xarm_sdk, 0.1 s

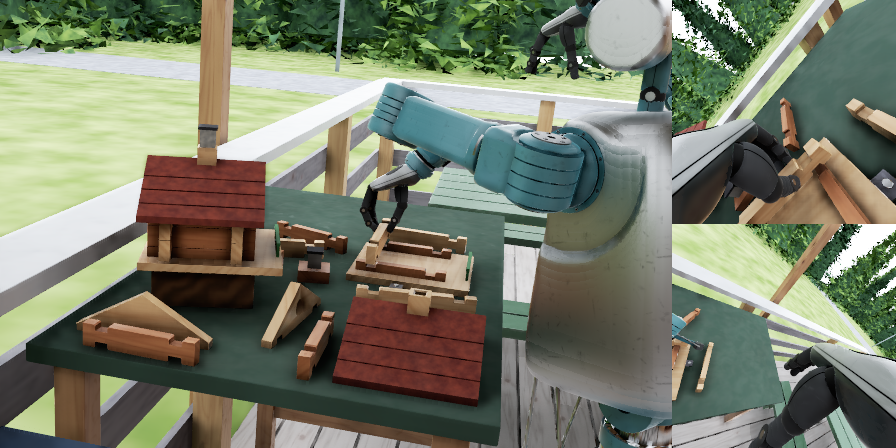R 491 -241 412, 0 0 -100, 100 0 0, 96, tips 15 -12 123, 21 106 124, 4 106 125. L 598 89 74, -5 7 -100, -73 -68 -1, 13, tips 15 -32 124, 21 -60 125, 4 -61 125. Base. Camera -606 1085 497, 78 -57 -27, -57 -82 8
right.set_servo_cartesian([490.7, -240.6, 412.2, 179.9, -0.1, 90.0])
right.set_gripper_position(850)
right.move_thumb(15.0, -12.0, 123.1)
right.move_index(21.2, 105.6, 124.3)
right.move_middle(4.0, 106.3, 125.3)
left.set_servo_cartesian([598.1, 88.5, 73.8, -179.4, 5.2, -47.3])
left.set_gripper_position(118)
left.move_thumb(15.3, -32.4, 124.0)
left.move_index(20.8, -60.4, 125.1)
left.move_middle(4.2, -61.1, 125.2)
base.move(0.0, 0.0, 0.0)

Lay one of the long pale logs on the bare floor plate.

right.set_servo_cartesian([490.6, -240.6, 412.5, 179.9, -0.1, 90.0])
left.set_servo_cartesian([597.7, 87.9, 69.8, -179.0, 6.5, -47.2])
left.set_gripper_position(0)
left.move_thumb(16.3, -44.0, 120.7)
left.move_index(20.4, -52.6, 122.5)
left.move_middle(4.3, -57.2, 123.7)
